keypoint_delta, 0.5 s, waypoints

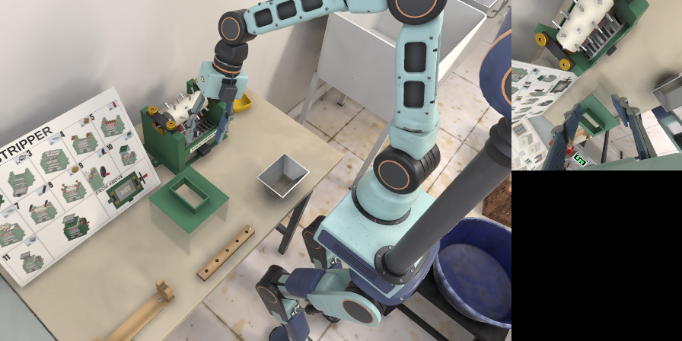R -23 771 676, -20 95 -24, 90 28 34, 68. Base. Camera 1749, 11 80 60, 99 -13 0

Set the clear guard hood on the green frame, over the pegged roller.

R449510342572535518527487592 B500500500
